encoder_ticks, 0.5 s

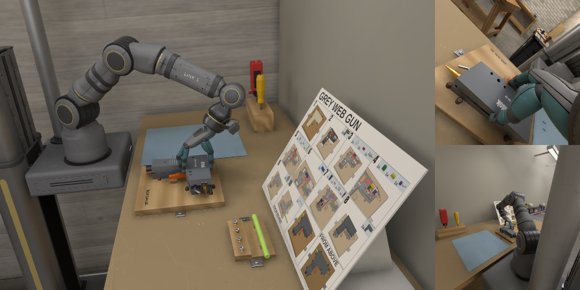R joints 30 43 9 73 -22 99 163, 408 -224 52, -1 -5 -100, -100 0 1, 59, tips 13 6 105, 17 77 107, 4 77 105. Torso joints 526. Base. Camera 398 -1133 535, 7 90 -42, 99 -10 -6
2389,2541,2156,2875,1803,3178,3906,59,13,6,105,17,77,107,4,77,105,526,0,0,2048

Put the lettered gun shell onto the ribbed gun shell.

2403,2553,2158,2861,1812,3185,3875,43,15,31,102,17,66,108,4,63,103,526,0,0,2048
